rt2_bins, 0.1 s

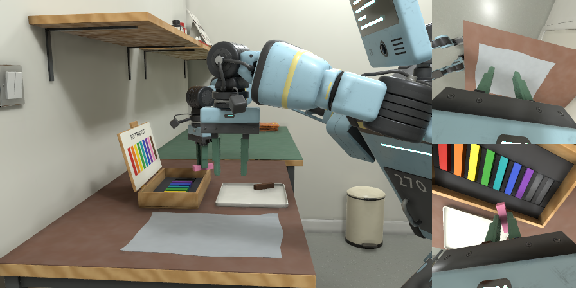R 532 -474 886, 0 0 -100, 13 -99 0, 15. L 622 -7 975, 1 0 -100, 90 -44 1, 40. Base. Camera 912 721 1152, -33 -93 -16, -94 34 -2

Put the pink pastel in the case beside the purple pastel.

0 137 111 124 128 128 98 226 128 128 128 128 128 128 161 128 128 128
